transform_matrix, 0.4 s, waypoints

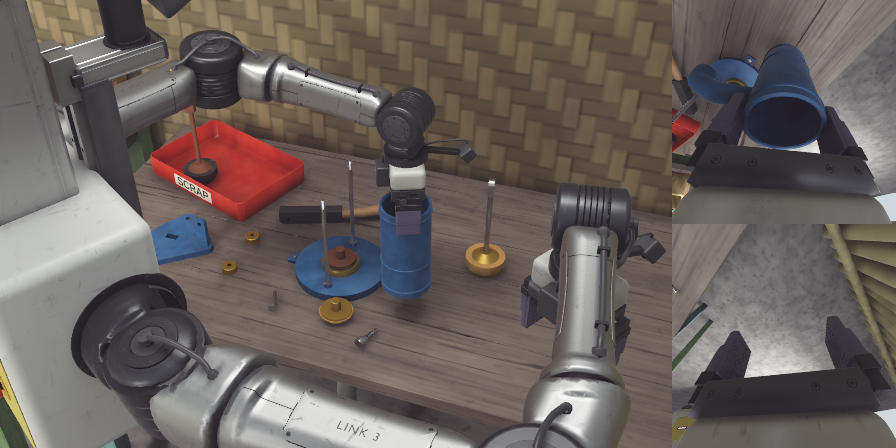R 460 -401 357, 0 0 -100, 0 -100 0, 94. L 581 26 237, 0 -1 -100, -60 -80 1, 85. Base. Camera -156 -811 1083, 46 64 -62, 80 -60 -4
right matrix: 1.000 0.001 -0.001 0.460 0.001 -1.000 -0.003 -0.401 -0.001 0.003 -1.000 0.357; gripper: 0.094
left matrix: 0.803 -0.596 0.000 0.581 -0.596 -0.803 -0.014 0.026 0.008 0.012 -1.000 0.237; gripper: 0.085
base: 0.000 0.000 0.000

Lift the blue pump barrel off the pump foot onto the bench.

right matrix: 1.000 0.001 0.000 0.461 0.001 -1.000 -0.001 -0.401 0.000 0.001 -1.000 0.357
left matrix: 0.111 -0.994 0.005 0.574 -0.994 -0.111 -0.005 -0.018 0.006 -0.005 -1.000 0.214; gripper: 0.075
